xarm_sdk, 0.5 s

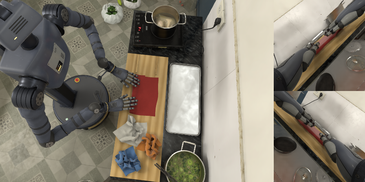R 456 -92 739, 39 16 -91, 84 34 42, 29, tips 56 104 74, 27 144 97, 4 153 102, -18 145 97, -40 123 85. L 451 66 740, 40 -13 -91, -86 28 -42, 29, tips 55 -104 75, 27 -143 97, 4 -154 102, -17 -145 97, -40 -123 85. Base. Camera 577 -389 2007, -4 30 -95, 99 14 1
right.set_servo_cartesian([456.3, -91.9, 739.2, 155.0, -0.1, 112.3])
right.set_gripper_position(258)
right.move_thumb(55.5, 104.2, 74.0)
right.move_index(26.8, 143.5, 97.0)
right.move_middle(4.1, 153.0, 102.3)
right.move_ring(-17.5, 145.1, 97.5)
right.move_little(-40.3, 122.8, 85.4)
left.set_servo_cartesian([451.3, 65.5, 740.3, -155.0, 0.0, -108.0])
left.set_gripper_position(260)
left.move_thumb(54.9, -103.8, 74.8)
left.move_index(27.0, -142.9, 97.0)
left.move_middle(4.2, -153.6, 101.6)
left.move_ring(-17.3, -145.2, 97.4)
left.move_little(-40.1, -122.7, 85.3)
base.move(0.0, 0.0, 0.0)

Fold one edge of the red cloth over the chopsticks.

right.set_servo_cartesian([456.3, -92.0, 722.9, 155.0, -0.1, 112.3])
right.set_gripper_position(261)
right.move_thumb(55.4, 104.3, 74.0)
right.move_index(26.9, 143.7, 96.8)
right.move_middle(4.2, 153.2, 102.1)
right.move_ring(-17.6, 144.6, 97.9)
left.set_servo_cartesian([450.6, 65.6, 723.4, -155.1, 0.1, -108.0])
left.set_gripper_position(259)
left.move_thumb(55.0, -103.7, 74.8)
left.move_index(27.1, -142.9, 96.9)
left.move_middle(4.3, -153.2, 102.3)
left.move_ring(-17.2, -145.2, 97.5)
left.move_little(-40.0, -122.7, 85.0)
base.move(-0.1, 0.0, 0.0)
